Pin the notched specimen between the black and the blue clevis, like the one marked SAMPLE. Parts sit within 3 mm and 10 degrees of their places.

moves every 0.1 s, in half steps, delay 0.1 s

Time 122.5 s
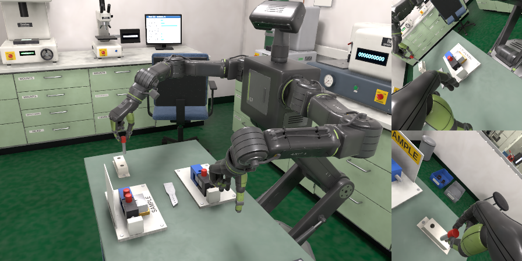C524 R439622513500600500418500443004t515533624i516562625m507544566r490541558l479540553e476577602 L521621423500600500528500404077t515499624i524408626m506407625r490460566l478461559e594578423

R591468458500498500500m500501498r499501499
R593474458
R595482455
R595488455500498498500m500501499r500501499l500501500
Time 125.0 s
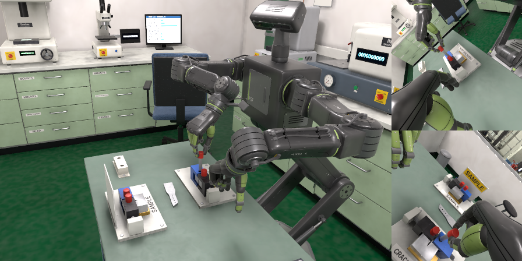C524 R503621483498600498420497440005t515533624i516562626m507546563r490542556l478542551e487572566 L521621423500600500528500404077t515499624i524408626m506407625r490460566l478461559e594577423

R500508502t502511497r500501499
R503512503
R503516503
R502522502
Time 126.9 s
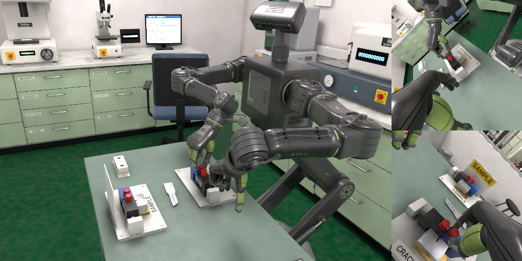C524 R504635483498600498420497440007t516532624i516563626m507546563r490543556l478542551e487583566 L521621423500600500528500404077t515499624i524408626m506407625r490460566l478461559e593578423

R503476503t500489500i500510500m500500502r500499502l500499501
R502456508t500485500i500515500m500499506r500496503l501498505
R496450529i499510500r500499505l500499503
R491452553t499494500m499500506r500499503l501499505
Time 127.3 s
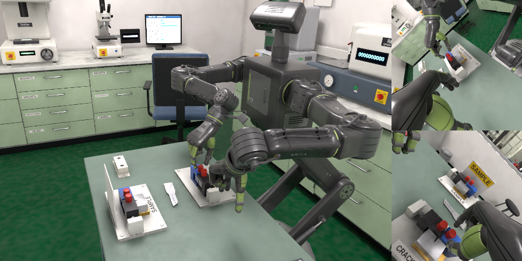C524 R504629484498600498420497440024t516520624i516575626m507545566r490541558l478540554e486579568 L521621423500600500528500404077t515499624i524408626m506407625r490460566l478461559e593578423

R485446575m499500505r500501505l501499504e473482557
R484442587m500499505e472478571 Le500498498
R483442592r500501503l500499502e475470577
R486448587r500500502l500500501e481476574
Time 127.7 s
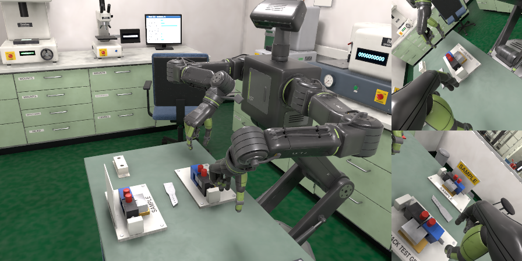C524 R500618501498600498420497440029t515517624i515577626m506544573r490541563l479539558e480574584 L521621423500600500528500404077t515499624i524408626m506407625r490460566l478461559e593578423

R490454568m500500501l500500501
R494468546
R497484523r500499501
hold
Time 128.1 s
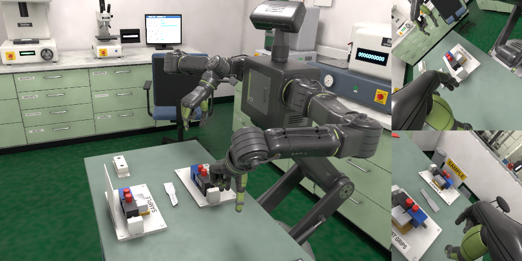C524 R498609513498600498420497440028t515517624i515577626m506544574r490541565l479539559e478571593 L521621423500600500528500404077t515499624i524408626m506407625r490460566l478461559e593578423

R500498502
hold
hold
hold
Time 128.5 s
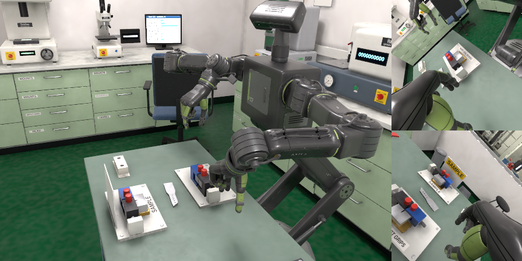C524 R498609513498600498420497440028t515517624i515577626m506544574r490540566l479539559e478571593 L521621423500600500528500404077t515499624i524408626m506407625r490460566l478461559e593578423

hold
hold
hold
hold
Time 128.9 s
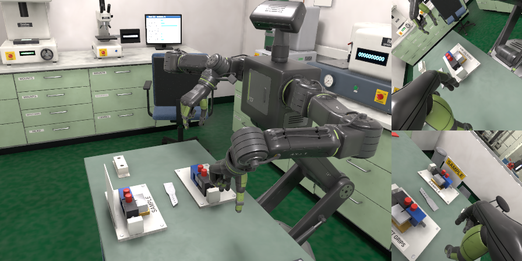C524 R498609513498600498420497440028t515517624i515577626m506544574r490540566l479539559e478571593 L521621423500600500528500404077t515499624i524408626m506407625r490460566l478461559e593578423

hold
hold
hold
hold
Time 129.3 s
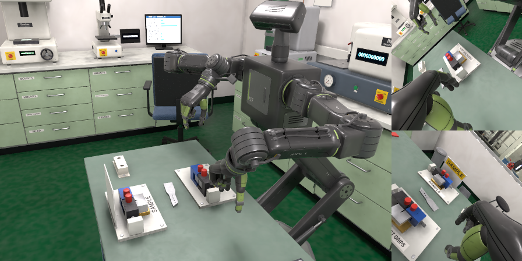C524 R498609513498600498420497440028t515517624i515577626m506544574r490540566l479539559e478571593 L521621423500600500528500404077t515499624i524408626m506407625r490460566l478461559e593578423

done
